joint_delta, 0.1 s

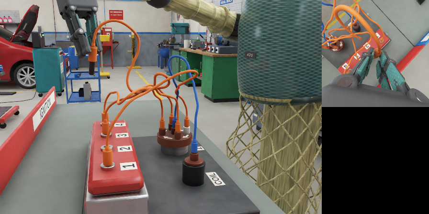R joints 106 -4 69 34 -43 -82 -65, 962 186 349, -7 37 -93, 98 17 -1, 17. Torso joints 721. Base. Camera 1170 864 384, -50 -83 -25, -86 52 0

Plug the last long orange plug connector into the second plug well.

R463523514538521549466483 B500500500
